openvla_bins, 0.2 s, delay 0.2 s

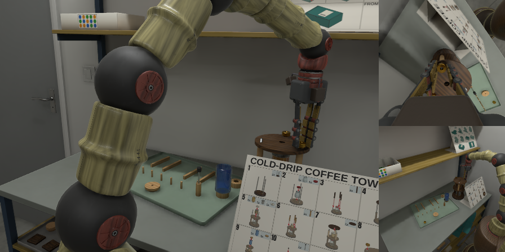R 334 42 888, -2 95 30, -93 10 -36, 26. Base. Camera 1397, 2 -96 -28

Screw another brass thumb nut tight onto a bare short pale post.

128 128 128 127 205 151 31 128 128 128
